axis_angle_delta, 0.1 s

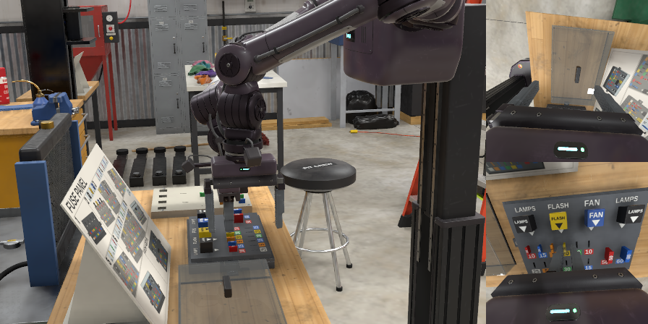R 450 12 46, 0 0 -100, -12 -99 0, 14. L 476 316 163, 0 0 -100, 99 -12 0, 110. Base. Camera 697 1354 565, -20 -94 -26, -98 22 -3

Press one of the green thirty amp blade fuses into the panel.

right position: 0.1 -3.8 0.5; rotation: 0.01 0.95 0.32 0.1
left position: 0.0 0.0 0.0; rotation: 0.99 -0.15 -0.03 0.1
base: 0.0 0.0 0.0
